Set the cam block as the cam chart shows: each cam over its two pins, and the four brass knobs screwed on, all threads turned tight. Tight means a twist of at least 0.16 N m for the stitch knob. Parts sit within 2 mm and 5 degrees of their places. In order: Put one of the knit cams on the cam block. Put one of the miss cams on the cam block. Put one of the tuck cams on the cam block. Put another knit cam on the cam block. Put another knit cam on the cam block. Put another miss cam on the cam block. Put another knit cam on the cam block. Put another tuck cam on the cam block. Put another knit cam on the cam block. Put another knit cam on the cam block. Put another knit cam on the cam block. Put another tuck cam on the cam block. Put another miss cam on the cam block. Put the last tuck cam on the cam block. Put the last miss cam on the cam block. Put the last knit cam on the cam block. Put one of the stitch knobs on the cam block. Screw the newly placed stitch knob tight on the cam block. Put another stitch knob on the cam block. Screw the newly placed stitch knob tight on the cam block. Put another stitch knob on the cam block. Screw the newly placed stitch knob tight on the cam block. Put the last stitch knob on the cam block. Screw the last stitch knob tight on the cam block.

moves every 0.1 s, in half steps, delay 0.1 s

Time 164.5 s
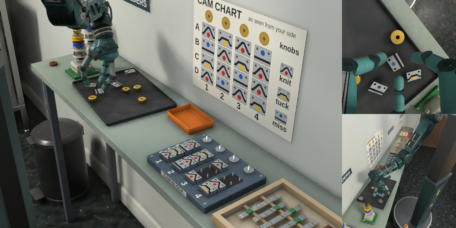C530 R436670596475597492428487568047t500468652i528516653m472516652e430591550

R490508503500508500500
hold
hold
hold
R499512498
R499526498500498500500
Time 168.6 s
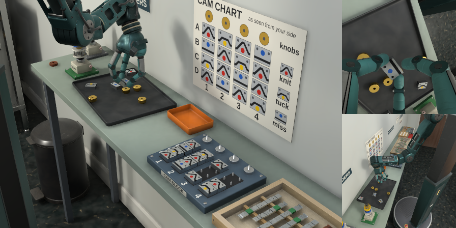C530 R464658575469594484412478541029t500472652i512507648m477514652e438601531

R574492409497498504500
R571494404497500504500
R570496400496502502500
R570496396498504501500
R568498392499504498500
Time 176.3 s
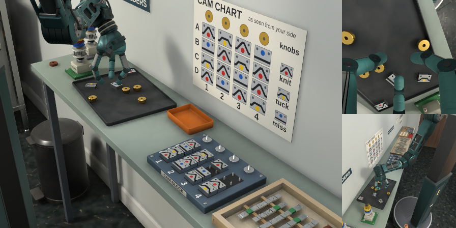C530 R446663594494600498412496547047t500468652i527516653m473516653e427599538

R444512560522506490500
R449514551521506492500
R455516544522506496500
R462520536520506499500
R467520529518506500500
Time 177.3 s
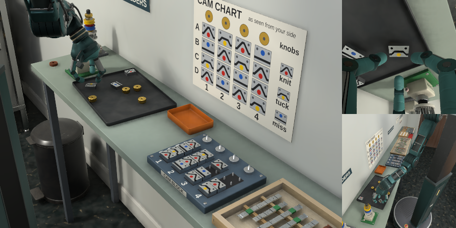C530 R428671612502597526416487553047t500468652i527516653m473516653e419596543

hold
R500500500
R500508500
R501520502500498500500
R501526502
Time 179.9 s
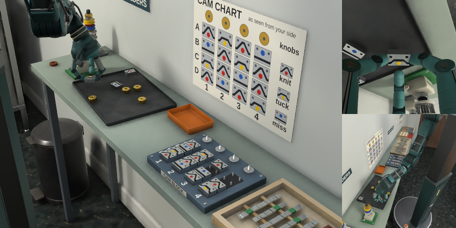C530 R430668612500596526418485555029t500472652i523514652m488507647e420597542

R531478494502520508500i489493495
R542474491504528509500i489493496m499500501
R550474485505534511500i489493496
R559476480506540513500i490493496
R573480472511546513500i490493496
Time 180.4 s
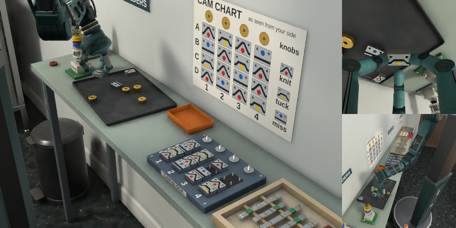C530 R441662609499595530436476573030t500472652i523514652m487507648e426599539

R582486463512550512500t500508497i491494496m499501500
R589492455514554511500t500507498i491494497m498501501
R596496450516560510500i492494497
R600500441516566510500i491494497
R603500433517572507500
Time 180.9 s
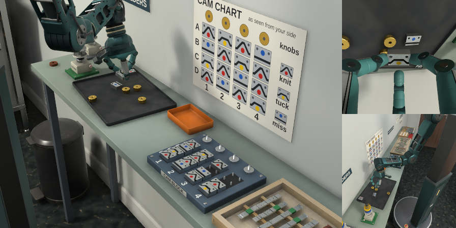C530 R469660595511590542491459591031t500472652i524514653m486508649e434603528

R604502426517578507500i492494496
R603502418517584507500t500507498i493494497m499501501
R602500411514588507500t500506498i493495497
R599500406512590507500i494495497
R595500401511592508500i494495497m498501500
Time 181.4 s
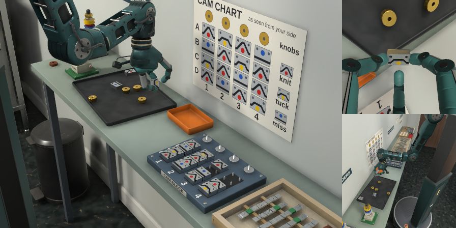C530 R496660572537586535559449562032t500472652i524514652m485509650e438605517

R590500397511596508500t500506498i494495497
R585500391510598511500i494495498
R579500387507598514500t500507498i493494497m501499500
R572500386505596515500t500509497i491493496m503498499
R564500383503594516500i491492496
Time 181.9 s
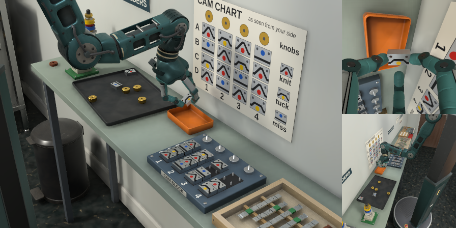C530 R516660544545589506589456495032t500472652i524514652m485509650e447604511

R555498383502592519500t500508497i491493496
R546498383503588521500t500507498i492493497m500500499
R536498385502582523500i493494497m499501501
R526498388503576525500t500506498i493494497m498501501
R517498392502570528500i493494497
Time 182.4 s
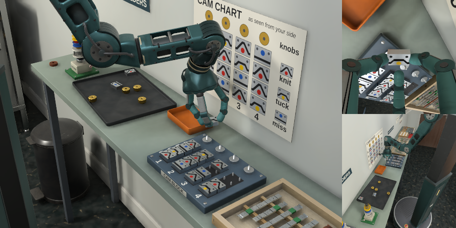C530 R527660512519596482566474429032t500472652i524514652m485509649e462599504

R508502396502564528500i494494497
R497508406500558524500t500506498i494494497m499501500
R490514414501552521500i494494497
R485520427502544519500i494494497
R484522439501536515500i493494497
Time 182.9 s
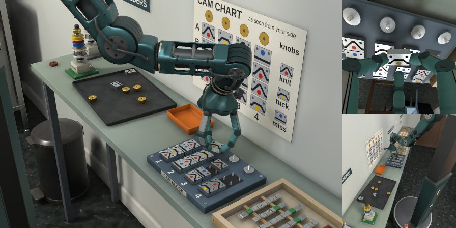C530 R524664486485597483522487403033t500472652i524514652m484509650e473591492

R485522454501528511500t500507498i493493497m501499500
R489518468499520507500i492493497
R491512482500510504500i492493497
Ri492493497
Rt500506498i493493497m499500500
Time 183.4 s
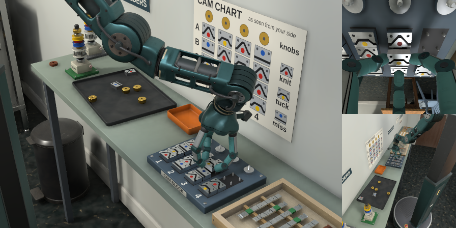C530 R522668480478596486511488401032t500472653i524514652m485509649e476588486

R501498502499500498500i494494498
Rt500505498i495494498m498501501
R500500500i495494498m498501501
Ri495494498
R500506500499502503500i495494497
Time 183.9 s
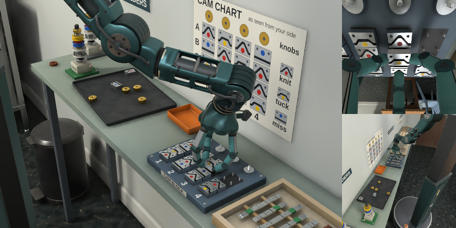C530 R522668480478597486511488401034t500472652i524514653m483510650e475589487

R500510500i494494497
R500512500498502501500t500506498i494493497m501500499
R500514500t500507498i493493497m502499499
R500512500i493493497
R500510500i492493496m502499499
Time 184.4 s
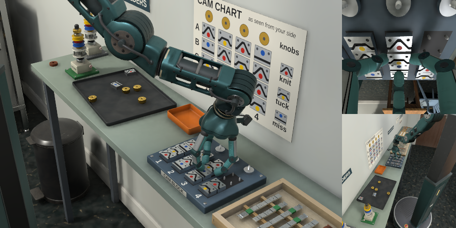C530 R522671480477596485509487401032t500472652i524514652m484509650e478587486

Ri492493497
Ri493493497
Ri493493497m499500500
Ri493493497
Rt500505498i495495498
Rt500502499i498498499
R500500500t500499500i501500500
Rt500499500i501501500
Rt500498500i502501500m498501500
R500498500t500497500i502501500
Rt500494500i505503500m492504501
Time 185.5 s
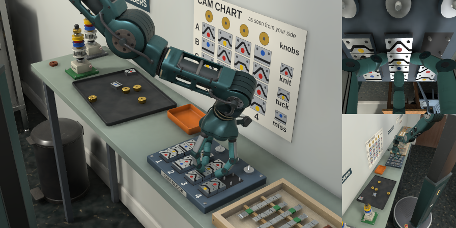C530 R522671480477596485510487401036t500470652i526515652m484509649e478587486

R500498500t500494500i505503500m489506502
Rt500497500m489506503
hold
Rm495503501
R501498502t500502500i497498500m500500501
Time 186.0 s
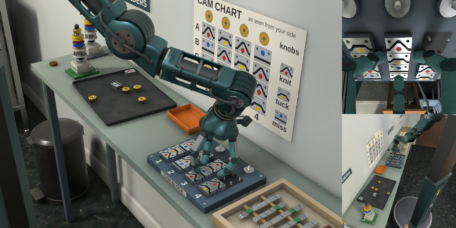C530 R522671480477596485509487401053t500465652i531518653m471517652e478587486

R501496502i497498499m503498500
R500490500
R498482501t500502499i497498499m503498499
R499474503t500501500i499500500m499500500
R496474511501500502500t500502500i498499500m502499500
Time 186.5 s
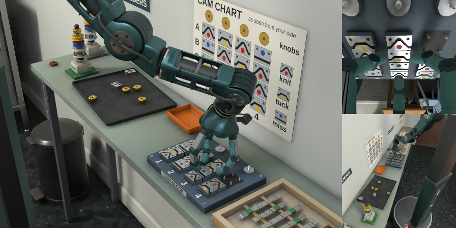C530 R522667481477596485510487401046t500468652i527516652m474515652e476589487

R493476523t500501500
R491480537501498502500t500500501i500500501m499501501
R486486549502496504500
R482490560503494505500m498501500
R479492568503494505500m499501500
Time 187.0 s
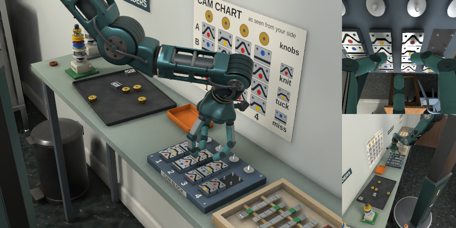C530 R519663490475596486512488401046t500468653i527516653m473515653e471593492

R474494575502492504500
R471496583502490504500
R467498589503488505500
R463500593504484505500
R458500598504482505500
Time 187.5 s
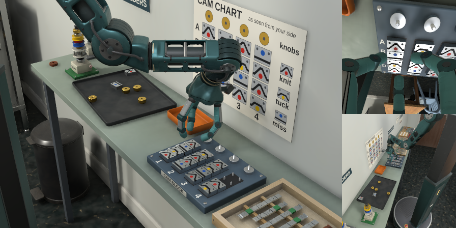C530 R512661511473595485522490403046t500468653i527516653m473516653e465597502

R454500599506480504500
R452498603508476503500
R450498604507472501500
R446498606507470501500
R443500607508470498500
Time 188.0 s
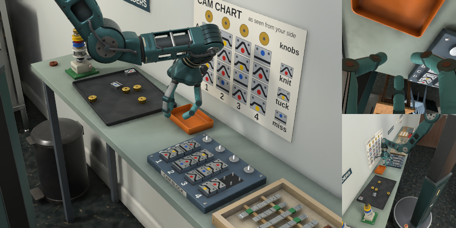C530 R499661539475595483543496410046t500468653i527516653m473516653e458599513

R440498606510470497500
R441498604512470497500
R440500602511468495500
R439500600512468492500
R437500596514470491500
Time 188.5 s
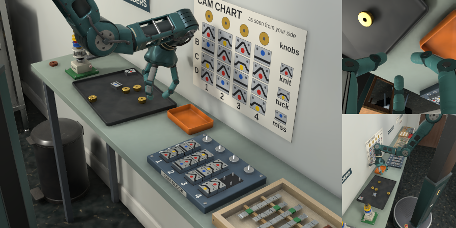C530 R483661567484597485567500426046t500468653i527516653m473516653e452599524

R438502594515472490500
R440506588517472490500
R443508585516474488500
R444510578517476485500
R448512572517478485500
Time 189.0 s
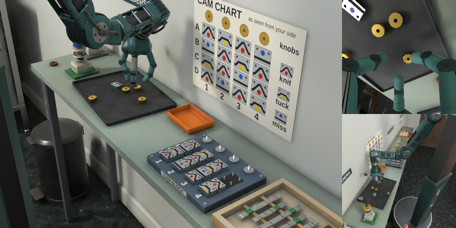C530 R466663594499600497585499448046t500468653i527516653m473516653e445599532

R450518562516480483500
R453522556517480481500
R460524546516482481500
R465522539515484484500
R474520530513486485500
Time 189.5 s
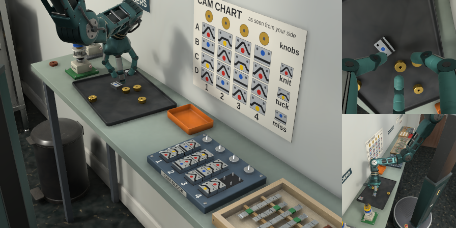C530 R455668609514598512593491463046t500468653i527516653m473516653e438599535

R481516520510490489500
R489508510505494493500
hold
R500500500
hold
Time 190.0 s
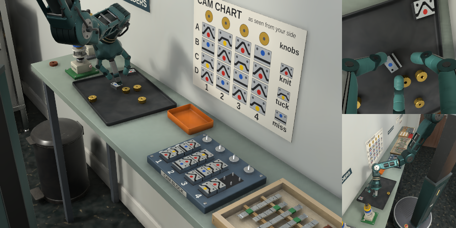C530 R453671612520597517594487468046t500468653i527516653m473516653e436599535

R500502500
R500514500
R501524502503500501500
R501524502
R500518500
R500508500500500500500
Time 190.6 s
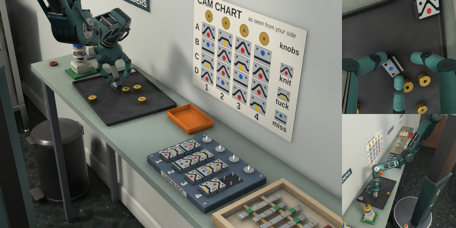C530 R453675612519597518594488467046t500468653i527516653m473516653e436599536

hold
hold
R500502500t500506500i495497500m505497500
Rt500505498i494497498m506497498
R502502499t500511496i487493495m513493495
Rt500514494i483490492m518489492
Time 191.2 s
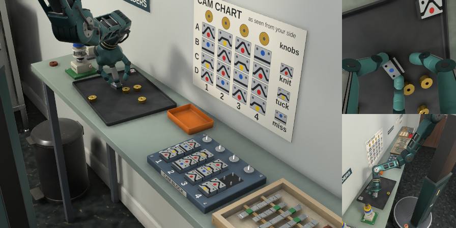C530 R453676612519597518594488467037t500472652i521512651m476514652e436599536

Rt500513495i488493494m516491493
R500498500t500514495i492495496m517490492
R500490500t500508497i503502502m510494496
R499482498t500504499i510506505m505497498
R500470500m504497498
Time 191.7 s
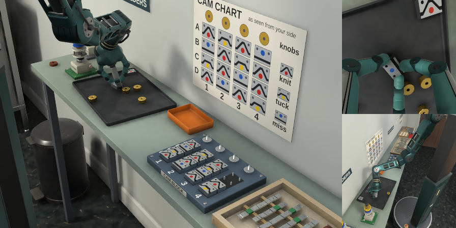C530 R453674612519597518594488467030t500472652i512507647m476514652e436599536

R500462500t500504499
R500472500t500506498i501501500m506496498
Rt500508497i497498498m509494496
Rt500510496i494496497m512493495
Rt500511496i493496497m514491494
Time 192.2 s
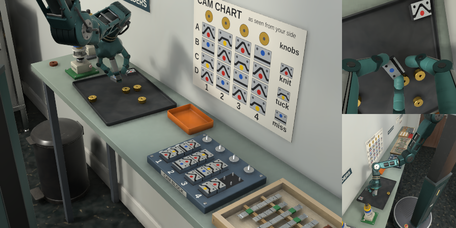C530 R453669612519597518594488467032t500473652i516509648m476514652e436600535

R500498500t500514495i492495496m517490492
R506492495501492497500t500513495
R515486489501484493500t500512495i498499499m516490493
R523480483501476488500t500511496i501501501m515491494
R531476476502470486500t500510496i503502502m513492494
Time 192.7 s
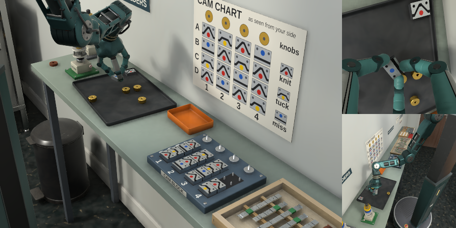C530 R456666610522595521596483477027t500473652i509505645m476514652e436600533

R539474470503464483500t500509497i503502502m513492495
R544478461501460479500i503502502m512493495
R549480454500458478500
R556484446500456478500t500509497m511493496
R562488439500456476500t500508497i501501500m511493496
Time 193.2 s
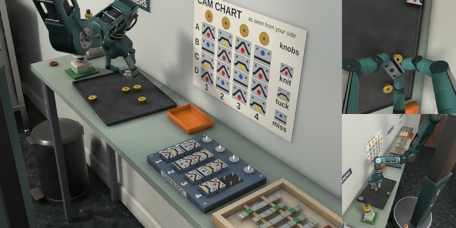C530 R468661599529590532593466513030t500473652i512507648m476514652e436603525

R567494430497456475500m510494496
R569496422495454476500
R569498418493454477500i501501501
R571500413491456477500m511493496
R573502407491456480500t500509497i499500500
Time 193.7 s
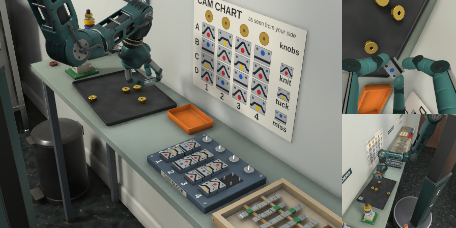C530 R485659581532585541573450546031t500473652i514508648m476514652e436606514

R573502403489454481500
R573502398486454485500
R572500395484454485500t500508497i501500500m510494496
R571498393483452488500
R569498389480450492500
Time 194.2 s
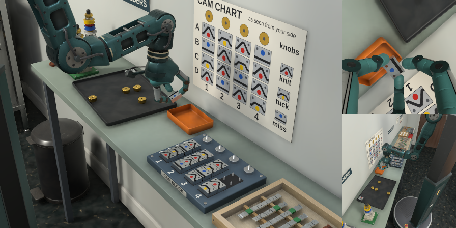C530 R503660554525586544540449577030t500473652i513508648m476514652e439606509

R566498388480448494500
R564498387478446495500
R561496387477442498500
R557496388478440500500
R554498390476438500500
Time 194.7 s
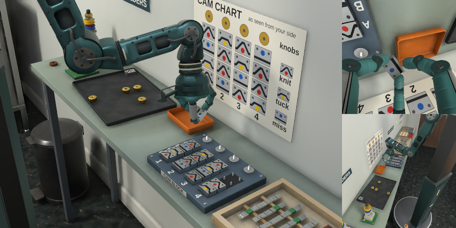C530 R519659523506593536494464593031t500473652i514508648m476514652e451603505

R551500394475436503500
R547502398474436506500
R543506404475438508500
R538510409477438507500
R532514418479442508500
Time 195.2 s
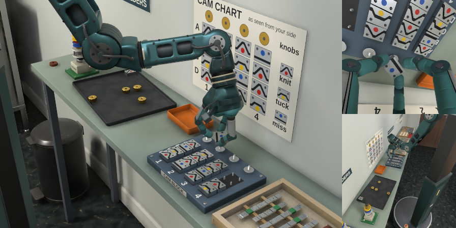C530 R530661495485598513444481581031t500473652i514508648m476514652e463598500

R525518428479446508500
R522520439481452507500
R517522448483460506500
R511520459487468506500
R508516470493476503500
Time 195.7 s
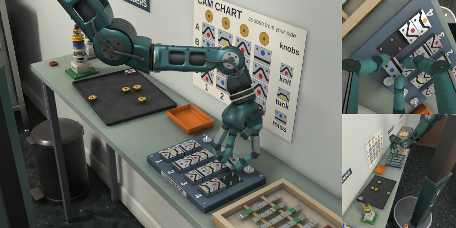C530 R535666477477597488416486552031t500473652i514508648m476514652e470594497

R504510485496488502500
hold
R500498500499500498500
Rm510493495
hold
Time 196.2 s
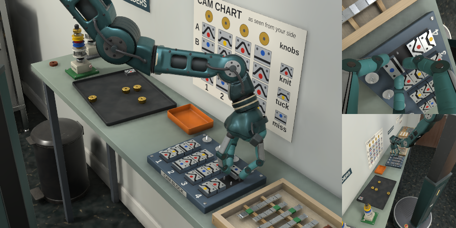C530 R536668473477596484412487545031t500473652i514508648m476514652e470594496

R501500502
R500506500501500502500m510493496
R500512500t500509497i499499500m511492496
R500514500i499499499m511492495
R500512500m511492495
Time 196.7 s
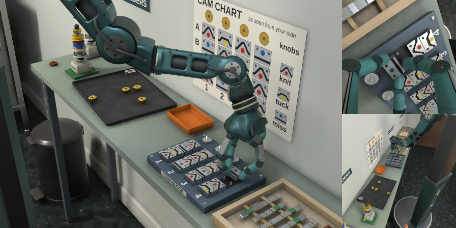C530 R536669473476596484412486545031t500473652i514508648m476514652e471593496

R500512500m511492495
R500510500t500508497i501500500m510493495
R500506500m510493496
Rm510492496
Rt500509497i499500500m511492495
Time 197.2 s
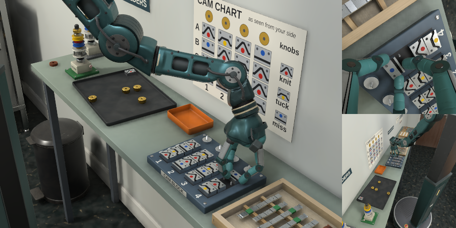C530 R536671473477596484412486545030t500473652i513508647m476514652e472593496

Rm512491495
R500502500501498502500t500507498m509493496
Rt500502499m503498499
R500500500t500499500i501501500m499500500
Rt500498500i502501500m499501500
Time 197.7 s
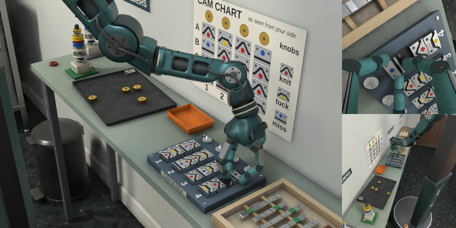C530 R536671473476596484411485544032t500472652i513508647m475514652e472593496

Rt500498500i503502500m499501500
R501500502t500497500i503502501m498501500
R499498503t500494500i508505502m495503500
Rt500493500i511506503m493504500
Rt500496501i511507504m492504501
